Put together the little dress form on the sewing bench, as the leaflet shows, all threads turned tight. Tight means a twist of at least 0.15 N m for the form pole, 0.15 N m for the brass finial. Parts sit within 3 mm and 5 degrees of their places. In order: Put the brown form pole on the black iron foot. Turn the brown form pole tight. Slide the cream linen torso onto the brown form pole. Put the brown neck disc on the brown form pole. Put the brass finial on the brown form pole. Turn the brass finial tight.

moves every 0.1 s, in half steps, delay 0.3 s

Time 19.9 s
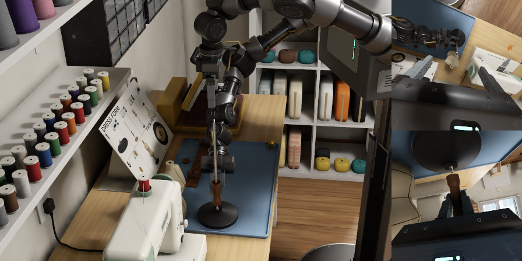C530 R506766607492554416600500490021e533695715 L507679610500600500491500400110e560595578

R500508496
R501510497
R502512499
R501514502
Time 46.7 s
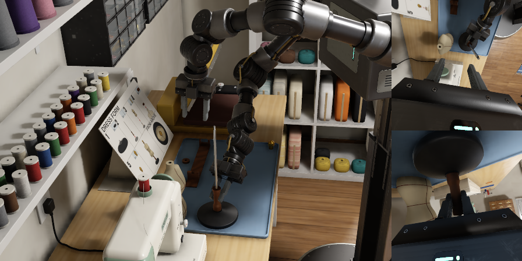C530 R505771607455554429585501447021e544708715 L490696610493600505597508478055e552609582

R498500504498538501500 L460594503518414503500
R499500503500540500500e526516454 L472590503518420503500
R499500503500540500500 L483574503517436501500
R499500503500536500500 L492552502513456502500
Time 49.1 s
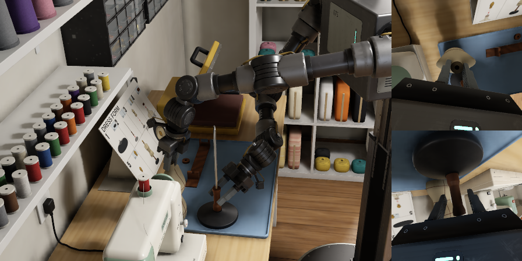C530 R504771608424554463544500410050e556716700 L470741613479597514557500582027e547658600

R565428540555484497500
R569430551569474498500
R569436559569466502500
R554448568559464508500
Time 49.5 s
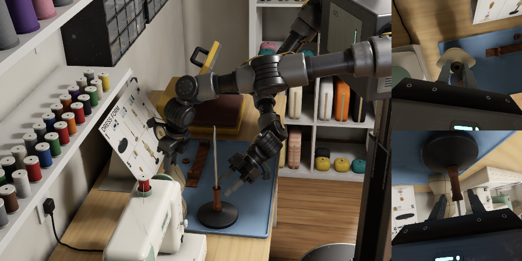C530 R511762612425557465546506411050e552714704 L470741613479597514557500582027e547658600

R532460572544462515500
R502468576530460522500
R477470577521458527500
R454468575513462529500
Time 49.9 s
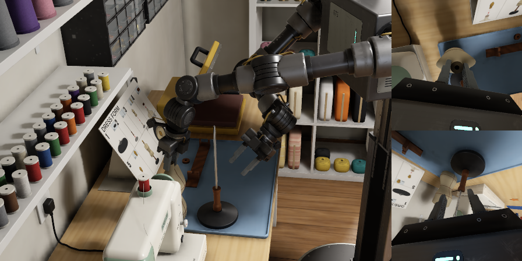C530 R526749625430568478564546438050e538701710 L470741613479597515557500582027e547658600

R441464569507470526500
R439464561503482517500
R446470550
R466482533
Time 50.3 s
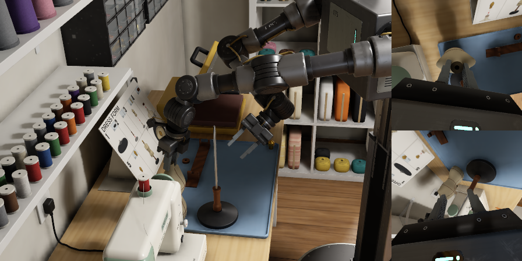C530 R522743639426559468567564462050e525681716 L470741614479597514557500582027e547658600

R485494518
hold
hold
hold
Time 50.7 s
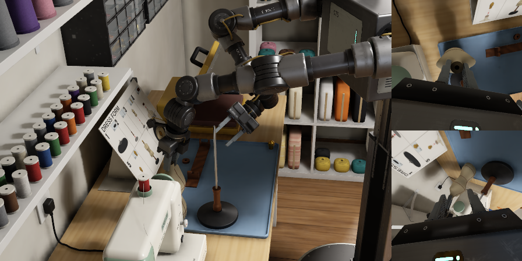C530 R511737648424553462565569468050e519660719 L470741613479597515557500582027e547658600

R501498497
L500498500
R499500503 L501478502
L500452500
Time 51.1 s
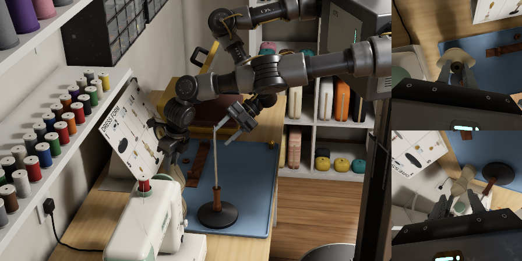C530 R511737649424554463565569468050e519660720 L470741613479597514557500582027e547658600

L499416498
L502392499
L501374502500502500500
L502372503
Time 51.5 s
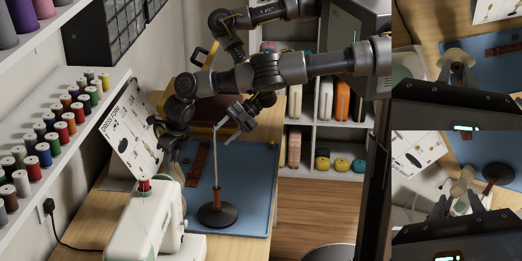C530 R511737649424554463565569468050e519660720 L469737613479597514557500582027e546654598

L503372505500502500500
L507372503501502502500
L512370500e512422497
L518372498500502500500e517420501
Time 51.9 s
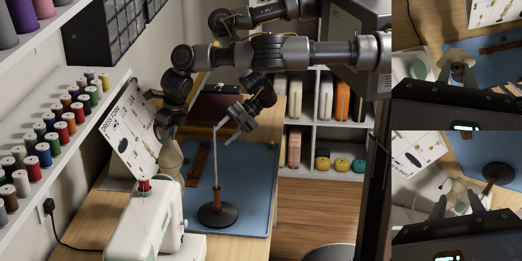C530 R511737649424553463565569468050e519660720 L470714613479597514558500582027e546637593

L526374500e523412495
L532374499500502500500e529406482
L541378498e537404468
L553384495500502500500e545402458
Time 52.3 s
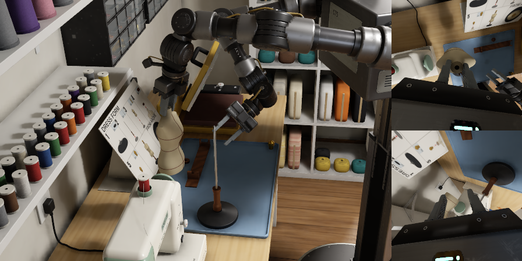C530 R511737649424554463565569468050e519661720 L472685614479597515559500581027e550616592

L569394490e551406445
L580402489500502500500e562408436
L593426487502502499500e564424421
L600448488502502499500e564440414
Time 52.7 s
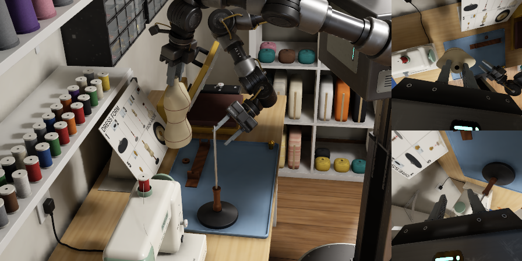C530 R511737649424554462565569468050e519660720 L480664614479597515560501580027e555601587

L587480489e552462424
L563508492502502499500e534484444
L533518496
L513512499
